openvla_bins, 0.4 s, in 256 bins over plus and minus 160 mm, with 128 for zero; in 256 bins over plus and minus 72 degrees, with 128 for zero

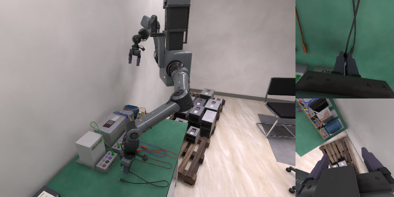R -127 -322 1403, -14 92 37, -74 -34 58, 94. L -120 410 877, -17 88 45, -33 38 -86, 10. Base. Camera 817, -2 -89 -45

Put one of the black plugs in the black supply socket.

128 128 128 128 128 128 255 118 48 100 98 150 136 1 128 128 128
